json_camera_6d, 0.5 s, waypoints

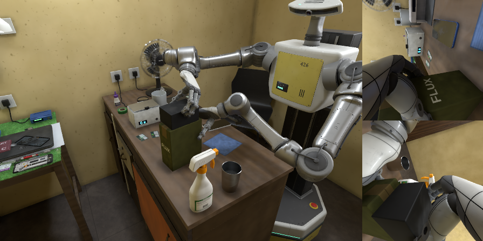R 2 -44 842, -49 87 8, 58 39 -72, 87, tips 9 -9 132, 25 94 136, 7 94 136, -11 94 132. L 51 52 945, -65 76 -6, 54 40 -74, 83, tips 9 5 134, 25 -93 136, 6 -93 135, -11 -93 132. Camera 632, -3 -87 -50
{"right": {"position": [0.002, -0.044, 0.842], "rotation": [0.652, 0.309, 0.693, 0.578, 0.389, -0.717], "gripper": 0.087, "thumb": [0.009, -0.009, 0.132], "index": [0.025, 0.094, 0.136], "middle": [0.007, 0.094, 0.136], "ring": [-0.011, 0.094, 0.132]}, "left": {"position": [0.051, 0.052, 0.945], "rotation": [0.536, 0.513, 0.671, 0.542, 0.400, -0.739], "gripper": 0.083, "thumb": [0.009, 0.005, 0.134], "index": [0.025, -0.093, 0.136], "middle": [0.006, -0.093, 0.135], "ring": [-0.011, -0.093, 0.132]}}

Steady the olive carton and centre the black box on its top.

{"right": {"position": [0.001, -0.046, 0.842], "rotation": [0.652, 0.308, 0.692, 0.578, 0.388, -0.718], "gripper": 0.095, "thumb": [0.009, -0.014, 0.131], "index": [0.025, 0.101, 0.136], "middle": [0.007, 0.101, 0.135], "ring": [-0.011, 0.100, 0.132]}, "left": {"position": [0.051, 0.052, 0.946], "rotation": [0.540, 0.514, 0.667, 0.539, 0.398, -0.743], "gripper": 0.067, "thumb": [0.006, -0.004, 0.135], "index": [0.025, -0.087, 0.136], "middle": [0.006, -0.091, 0.136], "ring": [-0.011, -0.092, 0.132]}}
